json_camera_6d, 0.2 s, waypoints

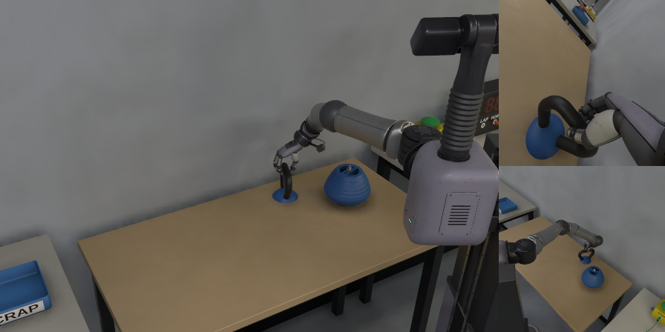R 128 19 1970, -1 86 51, -99 7 -14, 17, tips 13 25 104, 17 54 105, 3 54 105, -10 54 102. Base. Camera 1899, 1 -86 -51
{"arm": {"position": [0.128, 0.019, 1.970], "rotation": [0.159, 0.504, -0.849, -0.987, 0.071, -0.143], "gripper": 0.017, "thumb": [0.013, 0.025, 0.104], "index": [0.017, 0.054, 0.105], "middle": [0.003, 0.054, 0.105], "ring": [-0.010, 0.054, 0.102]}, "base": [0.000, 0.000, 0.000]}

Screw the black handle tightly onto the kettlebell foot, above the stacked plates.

{"arm": {"position": [0.128, 0.013, 1.966], "rotation": [0.157, 0.504, -0.849, -0.987, 0.070, -0.141], "gripper": 0.002, "thumb": [0.016, 0.054, 0.091], "index": [0.017, 0.037, 0.099], "middle": [0.004, 0.045, 0.102], "ring": [-0.010, 0.050, 0.101]}, "base": [0.000, 0.000, 0.000]}
